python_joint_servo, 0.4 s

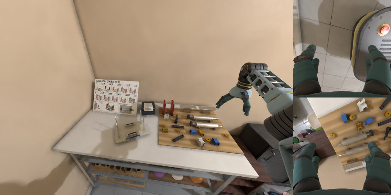R joints 102 48 -86 27 -98 103 104, 537 -553 1041, 0 1 -100, 57 82 1, 112, tips 19 -66 131, 19 66 131, -19 66 131, -19 -66 131. L joints -13 22 -46 42 -162 18 -58, 92 290 374, 0 0 -100, 0 -100 0, 112, tips 19 66 131, 19 -66 131, -19 -66 131, -19 66 131. Torso joints 662. Base. Head -7 31. Camera 140 -13 1386, 85 -10 -51, -11 -99 0
right.servo_j([1.786, 0.830, -1.499, 0.466, -1.703, 1.804, 1.808])
right.gripper.move(0.112)
right.move_thumb(0.019, -0.066, 0.131)
right.move_index(0.019, 0.066, 0.131)
right.move_middle(-0.019, 0.066, 0.131)
right.move_ring(-0.019, -0.066, 0.131)
left.servo_j([-0.225, 0.380, -0.797, 0.727, -2.835, 0.314, -1.005])
left.gripper.move(0.112)
left.move_thumb(0.019, 0.066, 0.131)
left.move_index(0.019, -0.066, 0.131)
left.move_middle(-0.019, -0.066, 0.131)
left.move_ring(-0.019, 0.066, 0.131)
torso.move(0.662)
base.move(0.000, 0.000, 0.000)
head.move(-0.115, 0.539)

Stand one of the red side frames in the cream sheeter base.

right.servo_j([1.787, 0.842, -1.498, 0.487, -1.703, 1.807, 1.818])
left.servo_j([-0.226, 0.380, -0.796, 0.727, -2.836, 0.311, -1.004])
base.move(0.067, -0.006, 0.221)
